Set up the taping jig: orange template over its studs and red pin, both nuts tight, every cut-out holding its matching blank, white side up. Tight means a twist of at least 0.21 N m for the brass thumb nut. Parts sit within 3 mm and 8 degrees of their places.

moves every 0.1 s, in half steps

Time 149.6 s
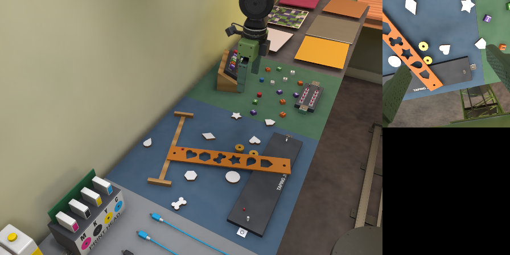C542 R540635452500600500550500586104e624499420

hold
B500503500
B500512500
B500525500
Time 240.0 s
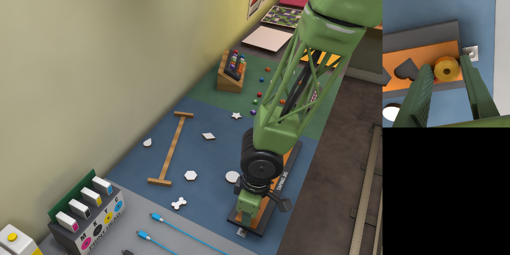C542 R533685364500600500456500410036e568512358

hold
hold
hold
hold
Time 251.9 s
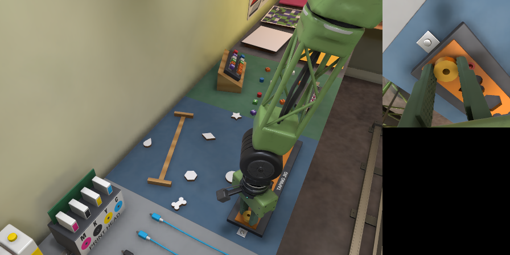C542 R533685364500600500456500590028e568512358

R500500500500580500500
R500500500500580500500
R500500500500580500500
R500500500500580500500
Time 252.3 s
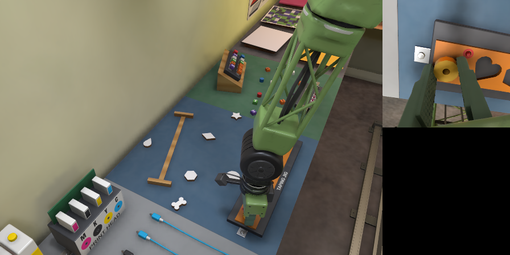C542 R533685364500600500515500599028e568512358

R500500500500580500500
R500500500500580500500
R500500500500580500500
R500500500500580500500
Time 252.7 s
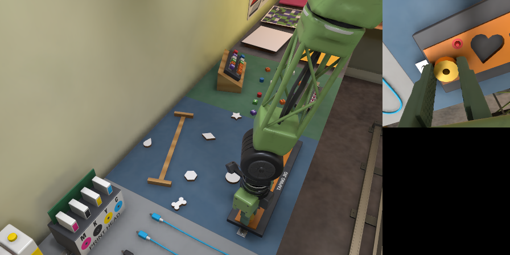C542 R533685364500600500563500577028e568512358

R500500500500580500500
R500500500500580500500
R500500500500580500500
R500500500500580500500
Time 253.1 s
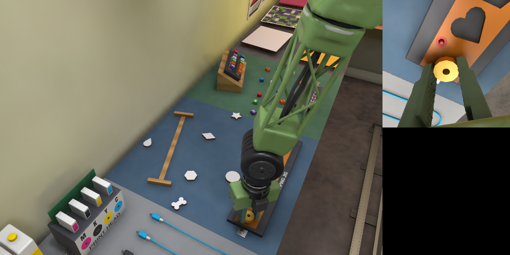C542 R533686364500600500598500520028e567512358

R500500500500580500500
R500500500500580500500
R500500500500580500500
R500500500500580500500
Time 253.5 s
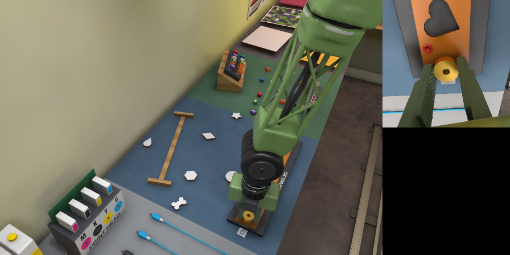C542 R533686364500600500592500460028e567512358

R500500500500580500500
R500500500500580500500
R500500500500580500500
R500500500500580500500
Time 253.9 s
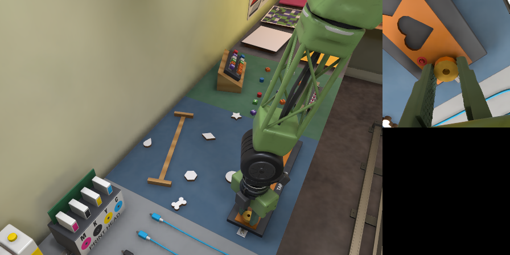C542 R533686364500600500559500419028e567512358

R500500500500580500500
R500500500500570500500
R500500500500542500500
hold
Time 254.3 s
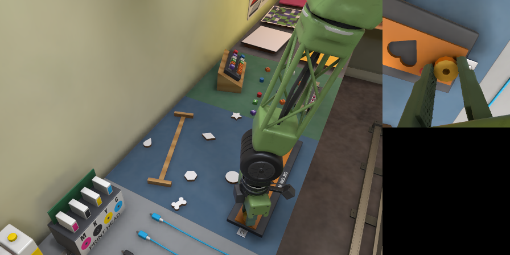C542 R533686364500600500509500400028e567512358

hold
R500500500500504500512
hold
hold
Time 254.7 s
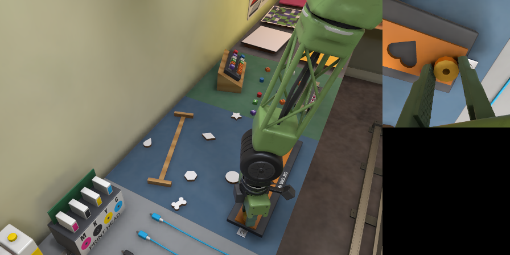C542 R533686364500600500508500400036e567512358

hold
hold
hold
R497480505500492500507
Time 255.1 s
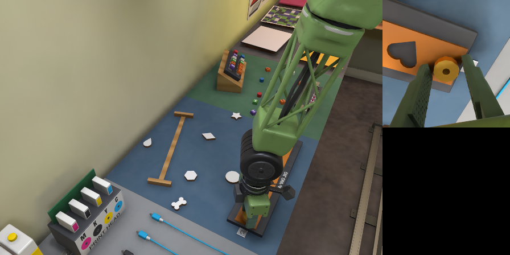C542 R533685364500600500508500400040e567512358

R490462513500482500500
R476460527500472500500
R458472544500466500500
R444484558500466500500
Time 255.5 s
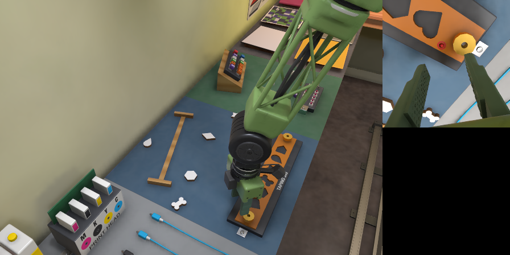C542 R526678371500600500529500404047e573509360

R437494568500466500500
R432500572500464500500
R432500572500464500500
R432500572500464500500
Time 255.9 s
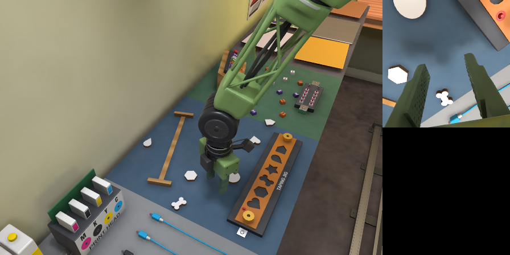C542 R512677387501600500554499416047e568513369

R431502570501466502500
R439506564501466502500
R448512554500466500500
R461522541500466500500
